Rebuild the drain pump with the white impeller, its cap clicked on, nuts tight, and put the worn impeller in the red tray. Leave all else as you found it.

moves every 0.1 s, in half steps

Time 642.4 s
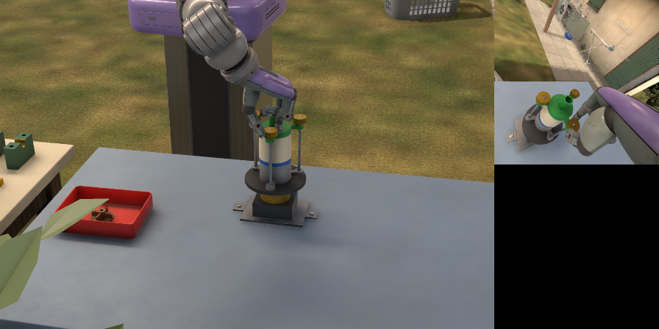C528 R504640544500600500593500537001t516532621i515564622m507532577r492529570l483530560e477590554

R499496502500552500500m500499496r500499496l500500497
R499496502500554500500m500499496r500499496
R499496502498554499500
R499496502498554499500m500500497r500500497l501501499
R498496501498554499500
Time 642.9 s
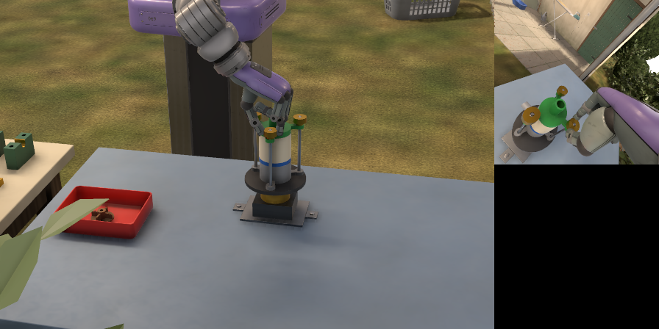C528 R505640544500600500600500491001t516532621i515564622m507531572r492528566l483531557e473590566

R498496501500552500500
R499496502500552500500m500501498r500501498
R499496502498552499500
R499496502498552499500
R498496501498554499500
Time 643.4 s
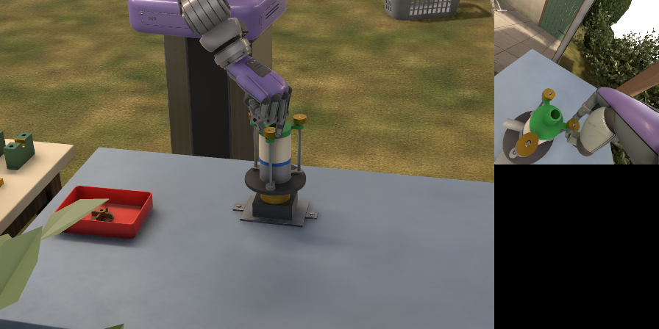C528 R505640544500600500585500447002t516532621i515564622m507532570r492529565l483531557e474590579

R498496501499554502500
R499496502499554502500
R498496501500552500500
R498496501498552499500
R498498501498554499500
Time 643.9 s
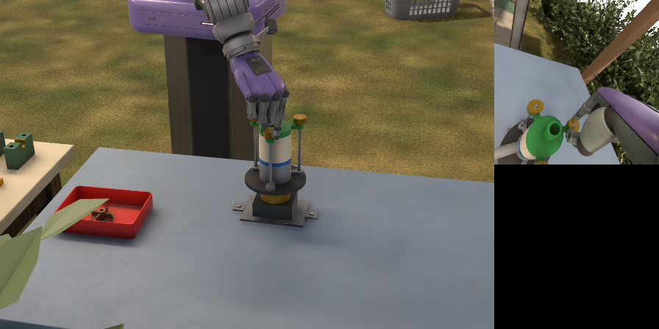C528 R505640544500600500551500414002t516532621i515564622m507532570r492529565l483531557e480590589

R498496501500542500500
R498496501500522500500
Rt503530485i506468487r499500498
Rt504533483i507466486
hold
R498496501499496502500t503526489i505473491
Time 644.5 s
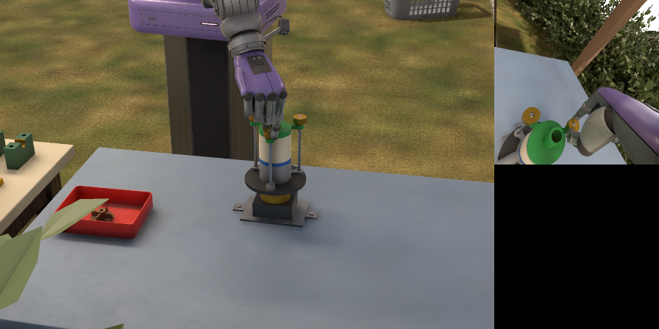C528 R505640544500600500538500407001t515532621i515564622m507532570r492529564l483531557e484590593

R498496501500488500500t501509497i502491498r500500499
R498498501500478500500t500499500i500501500r501500500
R498498501500472500500r501500500
R498498501500470500500t499499500r499500500
R498498501500480500500i500501500r499500500
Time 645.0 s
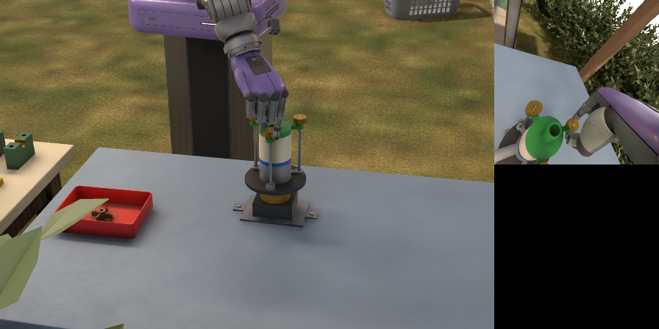C528 R504640544500600499554500416005t516530622i515566623m507532570r493529565l483531557e481590590

R499498502t499497499i500502500
Rt499494499i500506500m500500504r500500503l500499503
Rt500494500i500506500m500500507r500501505l499500505
Rt500497501i500504500m500502512r500501505l499501510
Rm500503507
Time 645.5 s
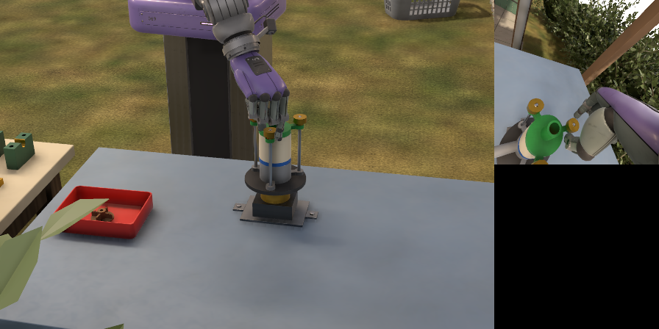C528 R505640544500600500557500418013t515524621i515572623m507532575r492529569l483531560e480590589

Ri500499500m500502505r499501503l500501504
Rm500501503r499501503l500501502
Rm499501503r499501503l500501502
R498498501500496500500m499501503r500501503l500501502
R498498501500492500500m500501503r500501503l500501502
R498498501500470500500m500501503
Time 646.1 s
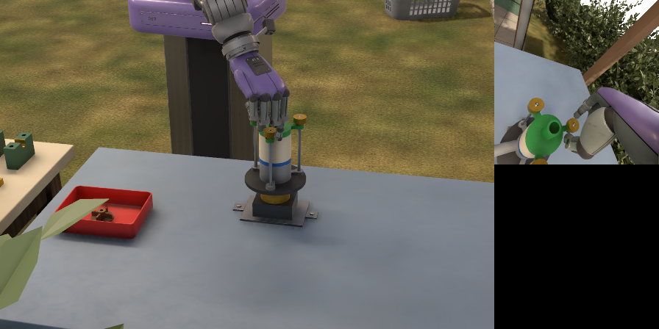C528 R505640544500600500559500419014t515524622i516571623m506536584r491531576l481532568e480590589

R499498502500434500500r500500502l501500503
R498498501500408500500
R498498501501400498500l501500501
R498496501502398499500l500500501
R500496500502398499500
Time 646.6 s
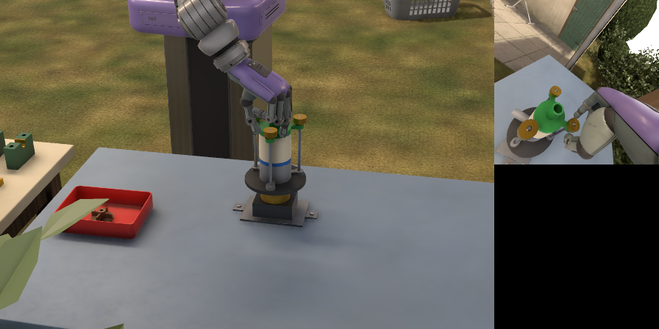C528 R504640544500600500598500479015t515524622i516571623m506536586r491531578l482532570e473590571

R500498500500396500500
R499498502500396500500
R498498501502414501500
R498496501504448499500
R499498504502478501500
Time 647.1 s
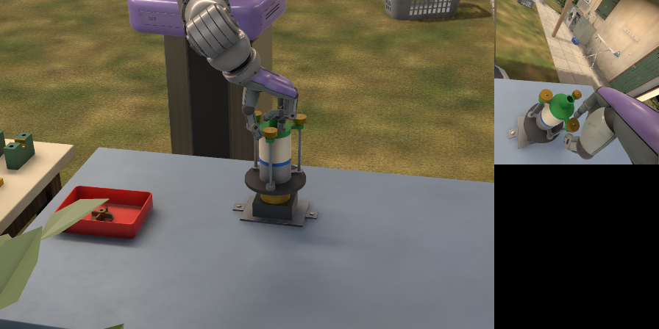C528 R504640543500600500585500552015t515524622i516571623m506536586r491531578l482532570e478590551

R499498504500494500500
R499498502500498500500
hold
hold
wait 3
Rt500504500
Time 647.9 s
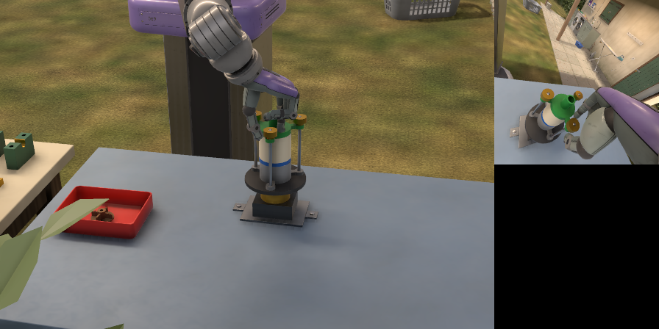C528 R505640543500600500584500555015t515524622i516571623m506536586r491531578l482532570e479590550

Rt500505500i499499500
Rt500505500
Rt500505500
Rt500504500i500498500
Rt500504500i500497500
Rt500499500
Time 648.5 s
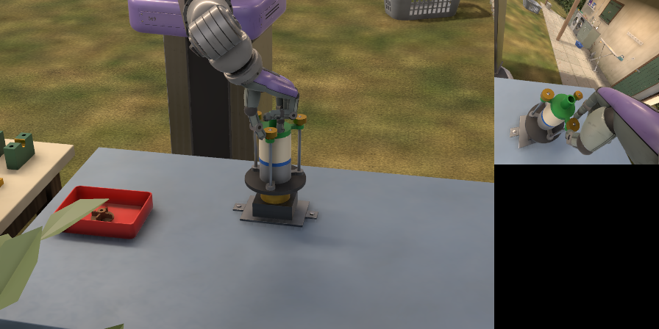C528 R504640543500600500584500554007t515531622i515569623m506536586r491531578l482532570e479590550

Ri500497500
Ri500497500
Ri500497500
Ri501496500
Rt501508498i501493499r500500499l501500500
Rt502522492i503479495m500499497r500499496l501499497
Rt504533484i506467487m500498496l502499496
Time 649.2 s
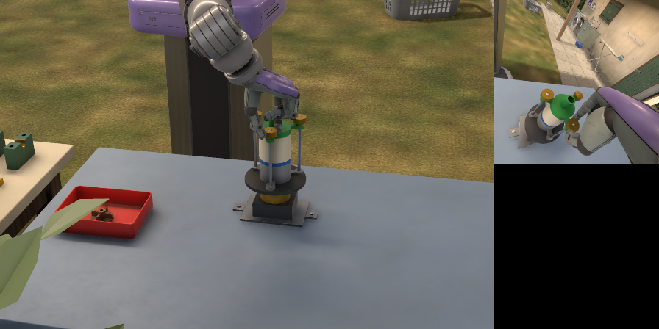C528 R505640544500600500584500554004t515531622i515564623m506536586r491531578l482532570e479590550

R497496503500502500500t505535482i507464485m500498496r500499496
R497496503500508500500t505536481i507463484m500498496r500499496l502500496
R497496503500522500500m500498496r500499496l501499496
R498496501500538500500m500499496r500499496l501499496
R498496501500550500500m501499496r500499496l501499496
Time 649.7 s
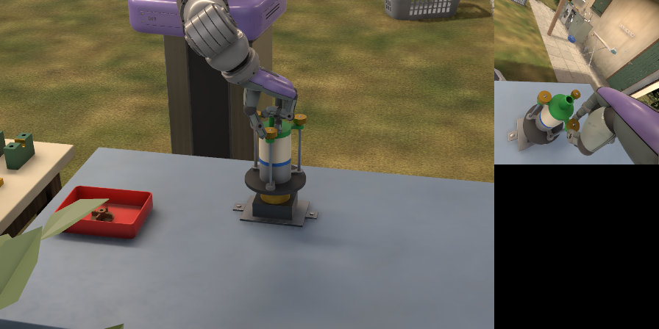C528 R505640544500600500591500542001t513533622i516564623m506533579r492530572l483530563e477590554

R498496501500552500500m501499496r500499496l501500496
R498496501498554499500t509535481m500499496r500499496
R498496501498554499500t511535481m500499496r500499496
R498496501498546499500m500499496r500500496l500501498
R498496499500532500500
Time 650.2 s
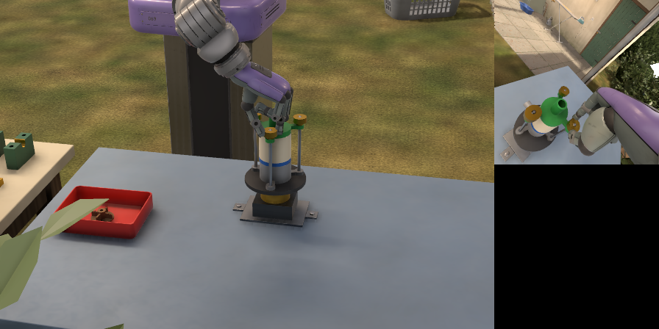C528 R505640544500600500600500498000t511533621i517564623m507532573r492528567l484530558e473590566

R498496499500522500500t512535481m500500497r500500497
R498496499498518501500
R498496501498518501500i506464484m500501498r500500497
R498496501498518499500
R498496501500518500500
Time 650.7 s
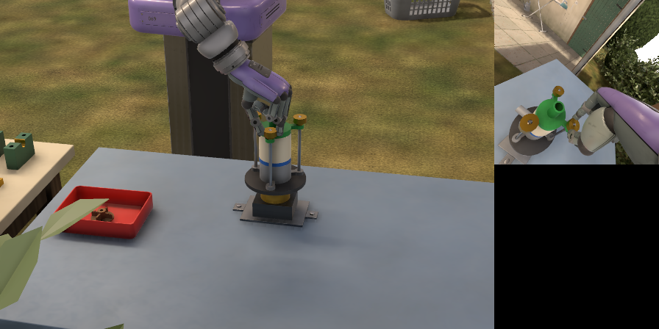C528 R505640544500600500598500480000t512533622i516564623m507532570r492528565l483531557e473590571

R498496501500518500500
R498496501500518500500
R498496501498518499500t512536481
R498496501498518501500
R498496501499518502500
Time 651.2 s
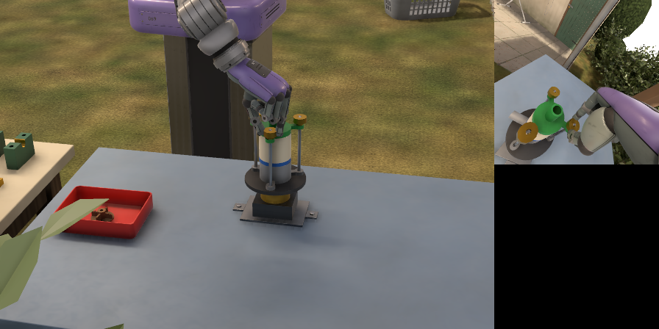C528 R505640544500600500594500465001t513532622i516564622m507532570r492528564l483531556e473590575

R498496501500526500500
R498496501500538500500
R499498502500500500500
hold
Rt513536480i507465485
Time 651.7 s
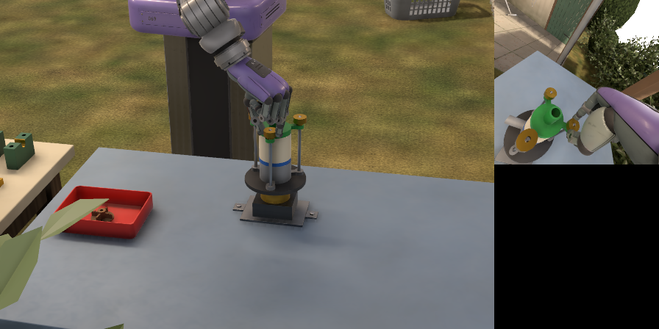C528 R505640544500600500591500458001t514532622i516563622m507532570r492528564l483531556e474590577

hold
hold
R497496503500498500500t510535481i507467486
R497496503500490500500t505518493i502483495r500500499
R497496503498480499500t500499500i500499500r500500501l501500500
R497496503498472499500i500501500r499500500l500500499
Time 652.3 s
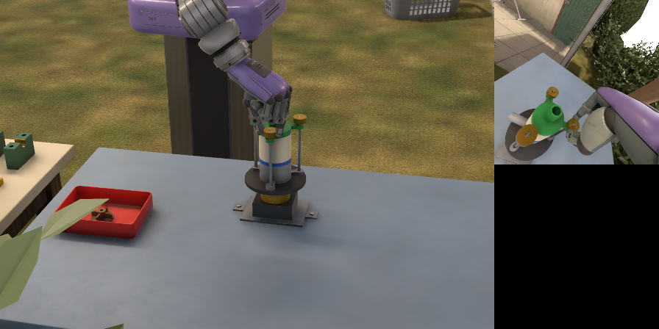C528 R505640544500600500594500465002t515532622i515565623m507532570r492528565l483531556e473590575

R498496501500472500500t500499500r500500499l499500500
Rt500499500i500499500r500500499l500500501
R498498501500494500500t500498500i500499500l500500501
R499498504t500494500i500504500m500500502r500500501l501500502
Rt500493500i500507500m500500506r500500505l500500507
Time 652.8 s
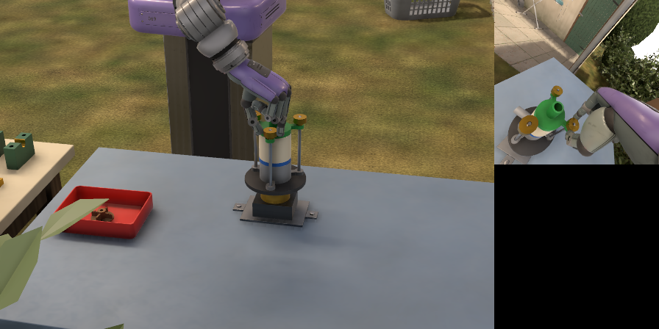C528 R504640544500600500597500477007t515528622i515567623m507532570r492528565l483531557e473590572

Rt500495500i500508500m499502511r499502509l500499508
Rt500498500i500503500m500501507l500500506
Ri500499500m500501504r499501505l500500506
Rm500501503r500501503
Rr500501503l500500504
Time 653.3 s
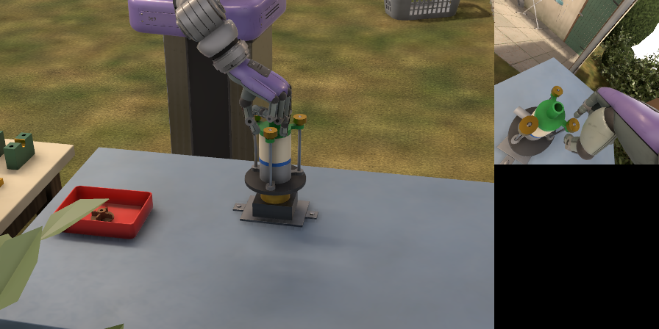C528 R504640544500600500597500477015t515523622i515572623m507534580r491530575l482531566e473590572

R498486501m500501503r500501503l500501502
R498464501m500501503l500501502
R502450507500506500500m500501503l500501502
R512450516500514500500m499501503l500501503
R529458531500528500500m499501503l500501502
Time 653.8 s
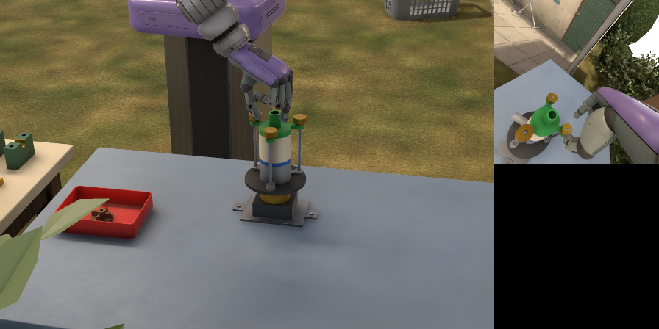C528 R505632545500600500596500473015t515523622i515571623m507535585r491531578l482532569e474583574

R549466550500544500500
R556486561500548500500
R551508555500546500500
R536530537500536500500
R518544519498524499500
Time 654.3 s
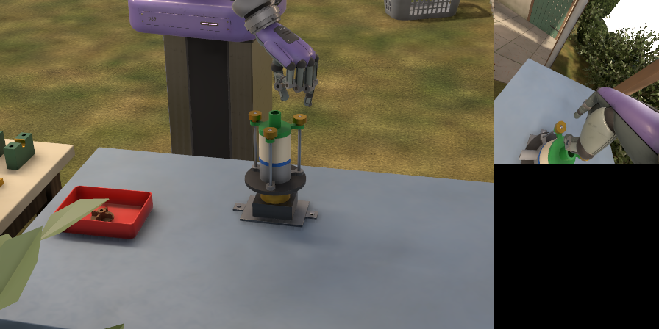C528 R518631557500600500580501440015t515523622i515571623m506536587r491531579l482532570e486582594

R504548507498512499500
R499540504
R498526501500502500500
hold
hold
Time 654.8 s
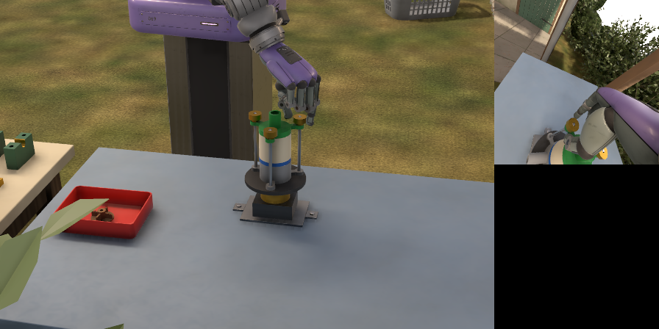C528 R518640557500600500576500435015t515523622i515571623m506536587r491531579l482532570e487590597

hold
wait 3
R499498502501498498500
Rt501504500i500497500
Rt501505500i500495500
Rt500505500i500495500
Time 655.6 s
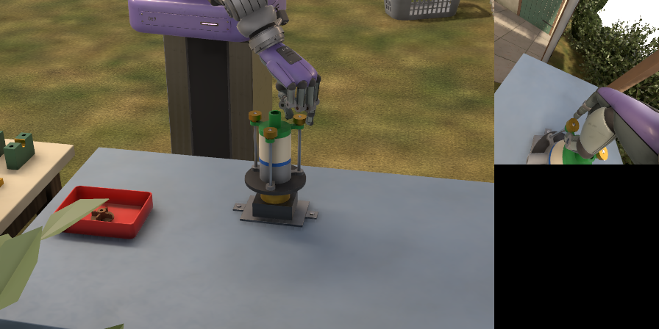C528 R518640557500600500576500436011t515526622i515569623m506536587r491531579l482532570e487590597

Rt500505500i500495500
Rt499504500i500495499
Rt500504500i500499500
Rt501507498i501492499r500500499
Rt502520492i503478494m501499497r500499496l501500497
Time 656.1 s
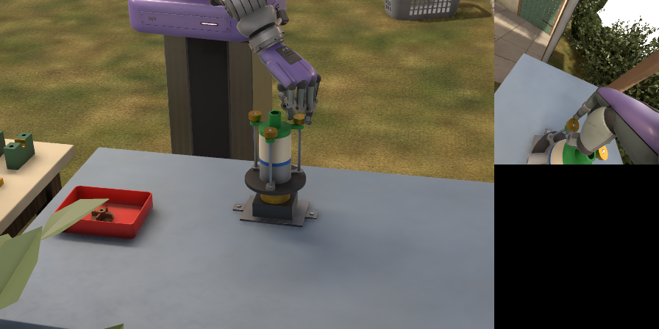C528 R518640557500600500576500436005t515531622i515565623m506536587r491531578l482532570e487590597

Rt504532484i506465487m501498496l501499496
Rt504534482i507463484m501498496r500499496l502499496
R498498501500502500500t504535482i507462483m500498496r500499496l502499496
R499498502500508500500t504534482m500498496r500499496l502500496
R499498502500520500500m500499496r500499496l501499496
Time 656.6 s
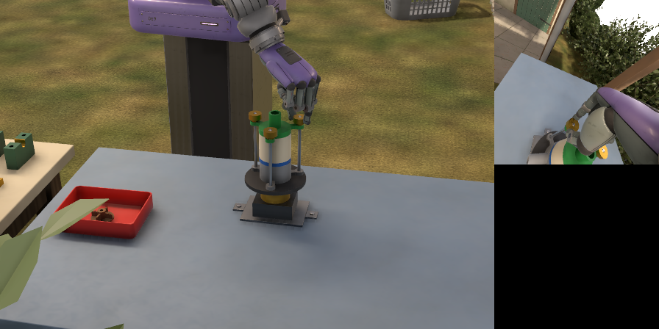C528 R518640557500600500575500434002t516532622i516564622m507533581r492530573l484531564e487590597

R499498502500536500500m500499496r500499496l501499496
R498498501500546500500m500499496r500499496l500499497
R498498501500550500500t506535481m500499496r500499496
R498498501498552501500t508535481m500499496r500499496l500501498
R498498501498552501500
